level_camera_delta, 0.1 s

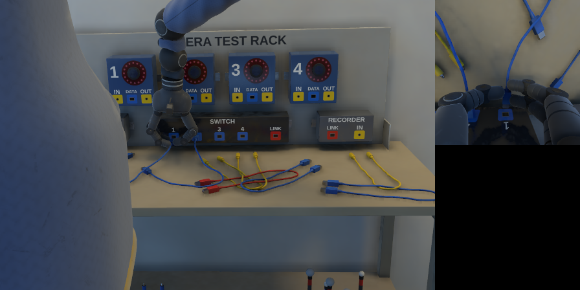R -150 448 1436, -9 99 14, -99 -10 6, 6, tips 0 -17 159, 15 8 161, -15 15 160. Camera 1294, -1 30 95, 100 3 0

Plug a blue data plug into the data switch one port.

R500498508500499499494t500515491i500488493m500488494
